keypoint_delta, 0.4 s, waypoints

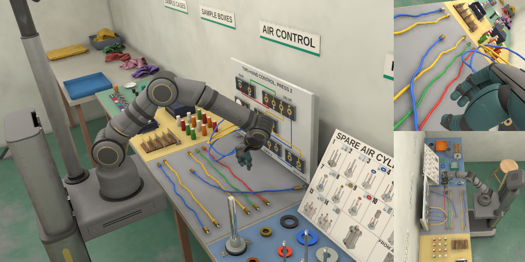R 76 750 1099, 5 100 0, -46 2 89, 22, tips 13 22 104, 18 56 106, 3 57 106. Base. Camera 881, -6 48 88, 99 12 0

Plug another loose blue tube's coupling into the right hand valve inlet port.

R500500502498500504502500496t499500500i500500500m500500500 B498480500
